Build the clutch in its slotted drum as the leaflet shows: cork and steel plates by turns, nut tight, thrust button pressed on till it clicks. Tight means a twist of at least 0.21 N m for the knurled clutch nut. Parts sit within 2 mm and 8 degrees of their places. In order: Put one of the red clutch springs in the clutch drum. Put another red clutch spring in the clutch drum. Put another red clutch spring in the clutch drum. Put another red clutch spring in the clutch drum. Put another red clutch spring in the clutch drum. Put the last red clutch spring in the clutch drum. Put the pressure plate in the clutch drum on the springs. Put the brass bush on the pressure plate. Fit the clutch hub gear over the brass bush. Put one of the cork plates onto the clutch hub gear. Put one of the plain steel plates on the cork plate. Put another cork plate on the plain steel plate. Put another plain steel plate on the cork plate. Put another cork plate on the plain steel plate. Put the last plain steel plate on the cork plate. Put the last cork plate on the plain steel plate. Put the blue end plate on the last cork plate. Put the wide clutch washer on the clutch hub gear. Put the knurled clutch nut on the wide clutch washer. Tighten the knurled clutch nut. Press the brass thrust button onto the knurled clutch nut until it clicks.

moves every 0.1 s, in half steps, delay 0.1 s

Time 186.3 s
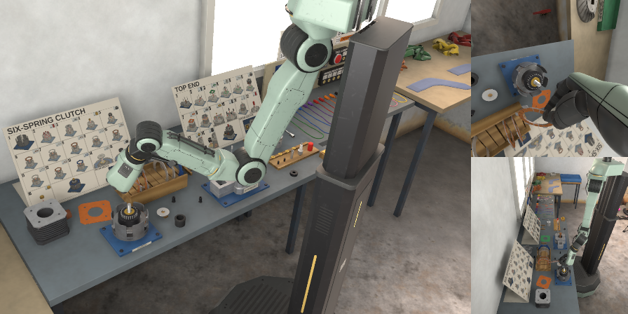C535 R433741556485560579449564442000t519548648i522566650m508555576r486552568e524723558

R513518419542482471500
R514520425540484473500
R512524431536486475500
R510540451524490480500
R504562478513494485500
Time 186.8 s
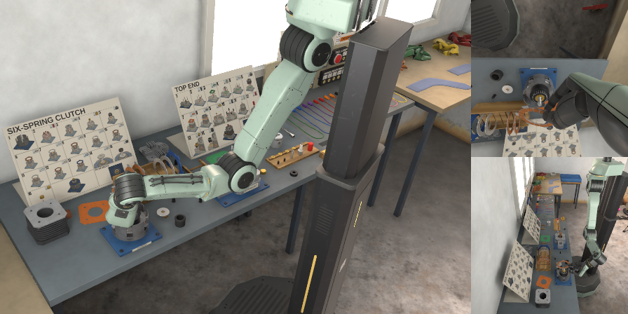C535 R437746535484528595478593469000t519548648i522566650m508555576r486552568e515715540

R502566496503498490500
R500554502
R500534502
R500514500
hold
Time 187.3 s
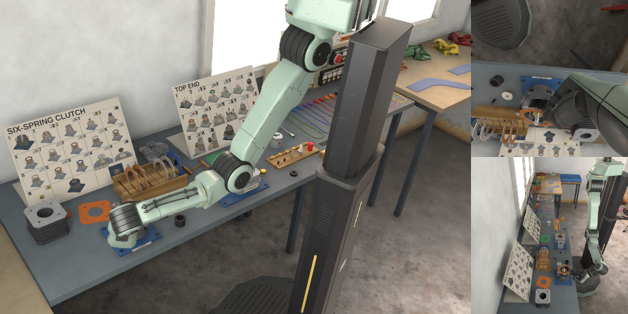C535 R437760532484523596486596475000t519548648i522566650m508555576r486552568e513712537

hold
R500500502500500498500
R498502502506498496500
R496506502510498495500
R498516502506498496500
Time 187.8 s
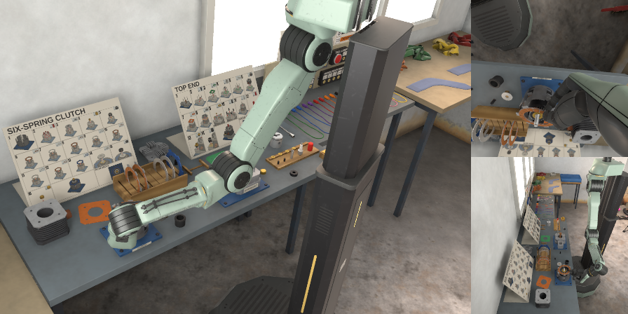C535 R437760532484521596488597477000t519548648i522566650m508555576r486552568e512711536

R500522500
R500524500
R502522500
R502518500494500500500
R500510498488500499500
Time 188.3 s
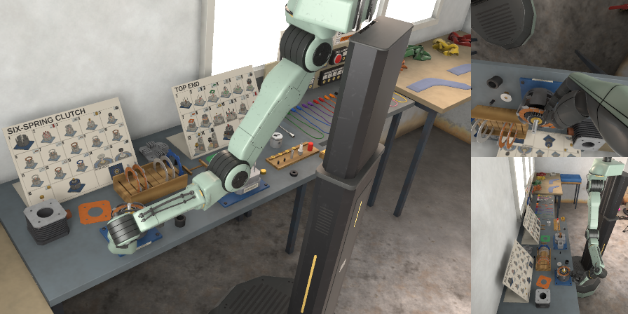C535 R437766533484520597490597479000t519548648i522566650m508555576r486552568e511710535

R500504500486500497500
R500500500488500497500t502509497i502490496
R500500500492500499500t501503499i501497499
Rt500499500i500501500
R500500498
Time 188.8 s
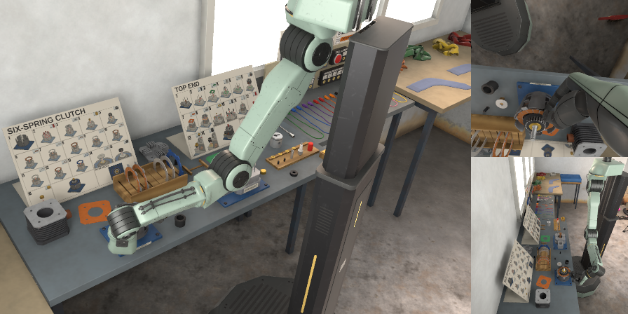C535 R437768532484530594491595468000t519548648i522566650m508555576r486552568e512712538

R502500494t500499500i499500500
R501500490
R503500488
R503500484
R503500484i500500499
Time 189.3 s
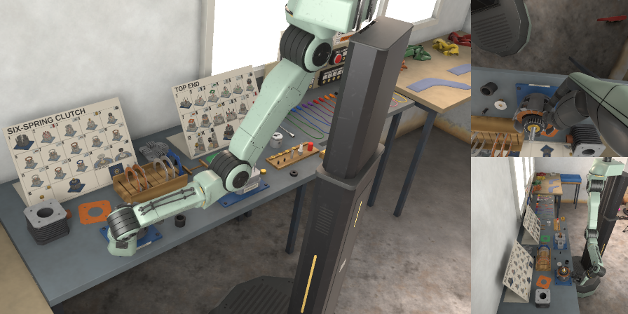C535 R437768530484530594491595468000t519546648i522567650m508554576r486552568e512711536

R503498484t500498500i500503500
R501498488t500496500m500501504r500498505
R502498494t500495501i499504501m500498508r500499506
Rm500496508r500499506
R500500500t500497501m500498507r501499506
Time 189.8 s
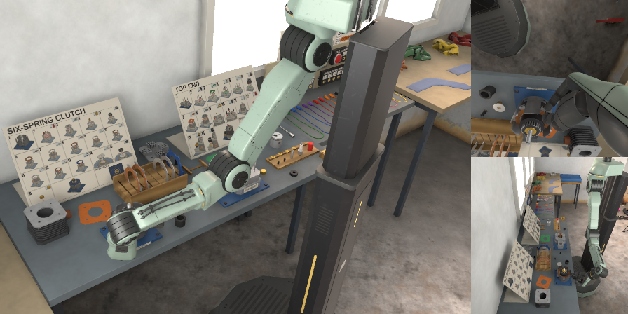C535 R438768527484530594491595468000t519543648i521571650m508553581r486551573e511710535

Ri500501500m500501504r501498505
R500496500m500502504r501498505
R500478500m500500503
R502456502m500500502
R503438508498502502500m500500502
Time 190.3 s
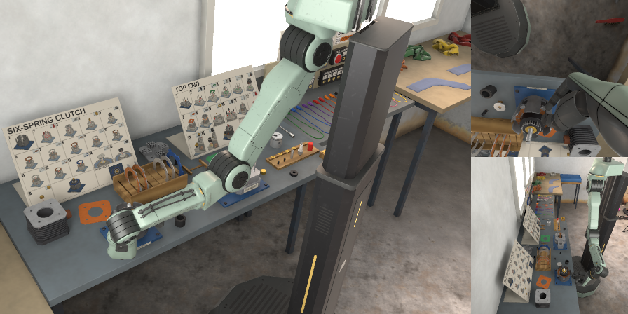C535 R437764527484530594491594468002t519541649i521572650m508553588r487548579e512711535

R504430520495504506500m500500501
R505448542489508511500
R511472561483512515500
R514484571479514518500
R515488581478516522500
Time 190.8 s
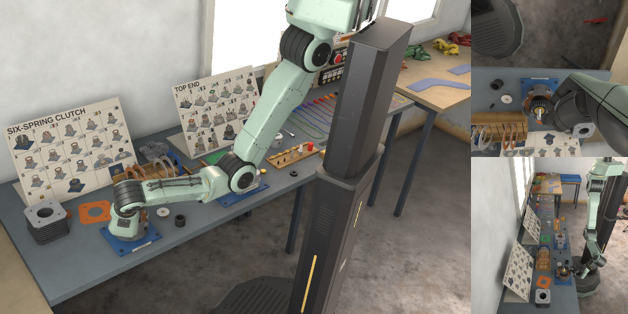C535 R439752535486538591482590460002t519541649i521572650m508553590r487548580e517716543

R515490587474518524500
R518492595472518524500
R518492603470518527500
R521492605470520529500
R520490603470520527500
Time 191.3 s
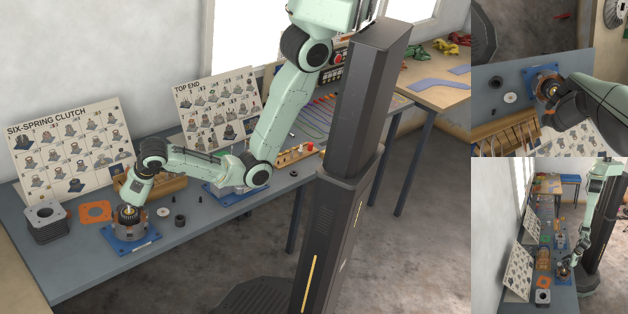C535 R444750559488560580456569442002t519541649i521572650m508553590r487548580e533726561

R520492595472516524500
R519494587474516524500
R517494583476516522500
R516492579478514522500
R516492575478514522500
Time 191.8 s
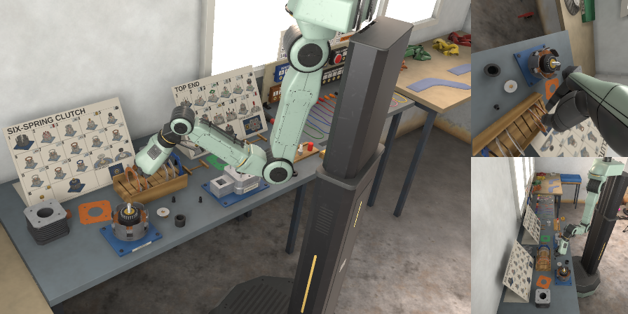C535 R449748586483578560431534436002t519541649i521572650m508553590r487548580e554729572

R516494573480514520500
R516496571479514518500
R516496571479514518500
R513510563483512517500
R510534549487508513500
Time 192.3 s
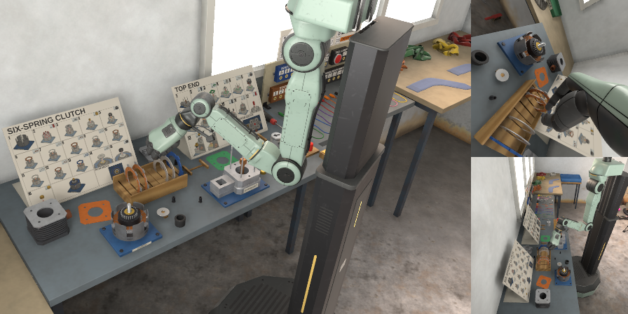C535 R453747606475586545419506442002t519541649i521572650m508553590r487548580e562729570

R506546530493506509500
R503546512
R502534500
R500514498
R500502500500500500500
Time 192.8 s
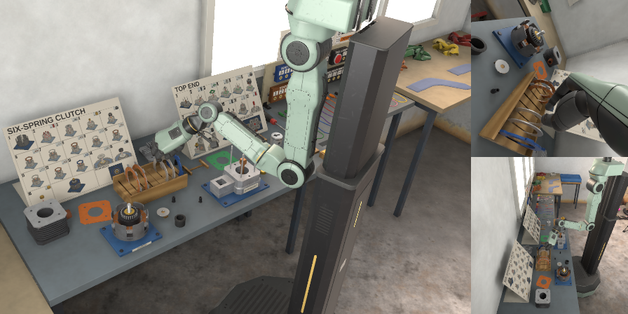C535 R454757611472587541417499444002t519541649i521572650m508553590r487548580e565729567

R500500500
hold
R500508500
R500524500
R502534500
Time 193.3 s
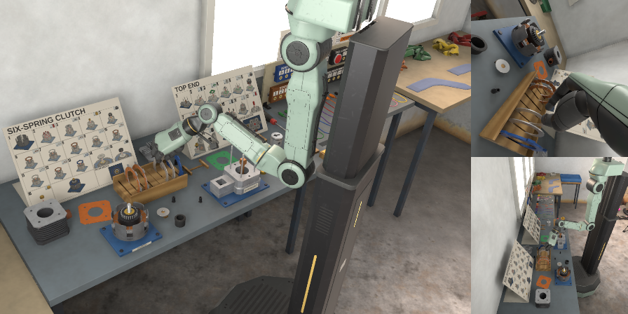C535 R454758611472587541417499444002t519541649i521572650m508553590r487548580e566729567

R502532500
R502522502t500505500i500496500
R502510502t500506500i500495500
R502502502i501495500
R502500502t501506500i501494500
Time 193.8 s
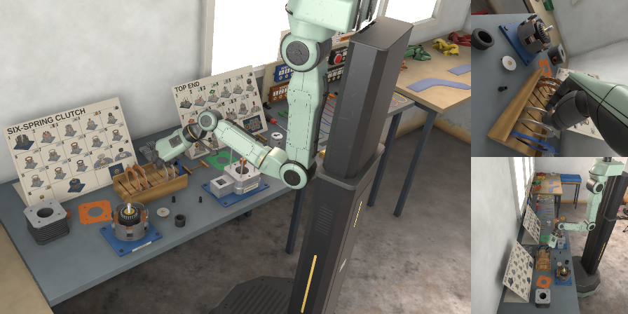C535 R455765611472587541417499444000t519545649i522568650m508553590r487548580e567729566

Ri501495500
Rt501504499i501496499
Rt501509496i501491496m500500497r500500497
Rt501515494i502486494m500499496r500500496
Rt501515494i502486494
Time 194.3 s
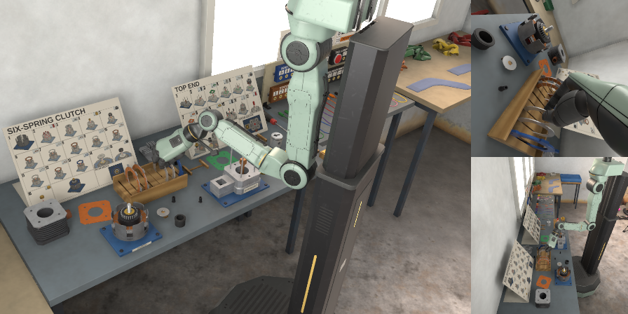C535 R455765611472587541417499444000t520548649i522565650m508553588r487549578e567729566

R500490500498498502500m500500496r500500496
R502474502495496506500i503486495m500500496
R502454502493494509500m500500496r500500497
R502438502493492509500m500500496r500500497
R502424502
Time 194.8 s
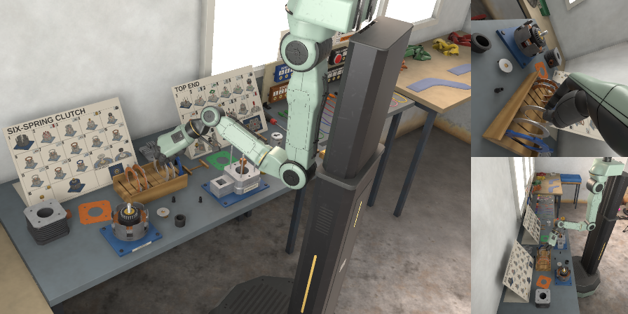C535 R455759611467587537419494442000t520549648i523565650m508552582r487549573e567729566

R502418500498498502500m500500496r500501497
R495430484506498496500
R487456459517494487500
R483476441525492484500t502513495m500501498r499501498
R483490437525492484500
